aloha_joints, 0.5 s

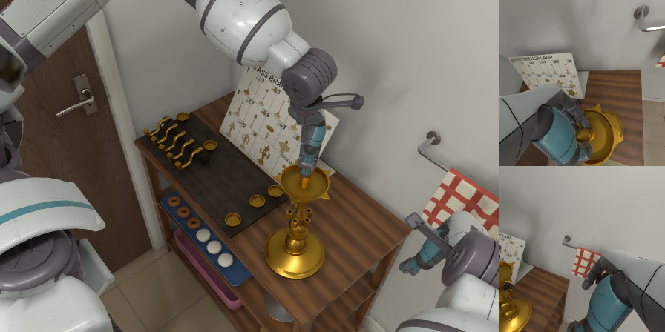R joints 95 96 -76 111 102 -54 19, 565 -504 445, 0 35 -93, 100 2 1, 43, tips 21 15 153, 22 101 155, 9 55 93. L joints 129 5 -116 94 107 -72 118, 606 -186 380, -36 -27 -89, -71 -54 45, 25, tips 22 -36 153, 34 -80 154, 9 -82 154. Torso joints 539. Base. Camera 61 -608 1117, 44 51 -74, 76 -65 0
[2.256, 0.092, -2.025, 1.636, 1.861, -1.255, 2.057, 0.21, 0.022, -0.036, 0.153, 0.034, -0.080, 0.154, 0.009, -0.082, 0.154, 1.660, 1.670, -1.324, 1.942, 1.774, -0.940, 0.330, 0.36, 0.021, 0.015, 0.153, 0.022, 0.101, 0.155, 0.009, 0.055, 0.093, 0.539, 0.000, 0.000, 0.000]

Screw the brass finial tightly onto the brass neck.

[2.209, 0.118, -1.972, 1.616, 1.792, -1.220, 1.540, 0.08, 0.023, -0.047, 0.150, 0.033, -0.074, 0.153, 0.008, -0.076, 0.152, 1.662, 1.671, -1.322, 1.943, 1.776, -0.941, 0.329, 0.35, 0.022, 0.015, 0.153, 0.022, 0.102, 0.155, 0.009, 0.055, 0.092, 0.538, 0.000, 0.000, 0.000]
